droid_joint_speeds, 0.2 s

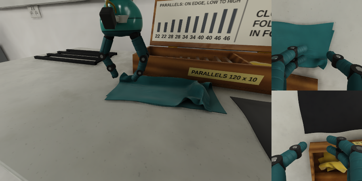R joints 96 84 -65 102 103 -94 -48, 481 -318 154, 0 3 -100, 0 100 3, 39, tips 0 -29 145, 12 28 146, -12 28 146. L joints 135 61 -126 117 -72 50 167, 434 163 49, 2 -3 -100, -17 98 -3, 39, tips 0 29 146, 12 -27 147, -12 -28 147. Torso joints 441. Base. Head 22 30. Camera 188 34 155, 80 32 -50, 37 -93 0

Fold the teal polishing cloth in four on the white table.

[0.00, 0.00, 0.00, 0.00, 0.00, 0.00, 0.00, 0.69, 0.000, 0.000, 0.000, 0.000, 0.000, 0.000, 0.000, 0.000, 0.000, -0.17, -0.12, -0.04, -0.07, -0.15, -0.15, 0.08, 0.69, 0.000, 0.000, 0.000, 0.000, 0.000, 0.000, 0.000, 0.000, 0.000, 0.000, 0.000, 0.000, 0.00, 0.00, 0.00]
